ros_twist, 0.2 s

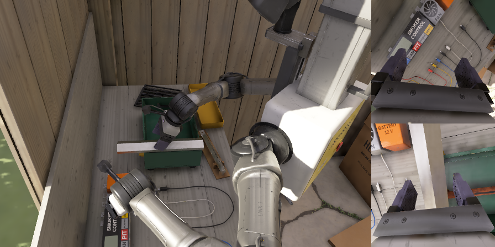R 425 197 155, 30 36 -88, 77 -63 0, 71. L 240 483 249, 40 -23 -89, -20 -97 16, 94. Base. Camera -161 768 965, 47 -58 -66, -74 -67 6

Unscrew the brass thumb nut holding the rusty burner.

right_twist: {linear: {x: 0.060, y: -0.077, z: 0.088}, angular: {x: -0.19, y: 0.05, z: 0.30}}
right_gripper: {position: 0.068}
left_twist: {linear: {x: 0.000, y: 0.000, z: 0.000}, angular: {x: 0.00, y: 0.00, z: 0.00}}
left_gripper: {position: 0.094}
cmd_vel: {linear: {x: 0.000, y: 0.000}, angular: {z: 0.00}}
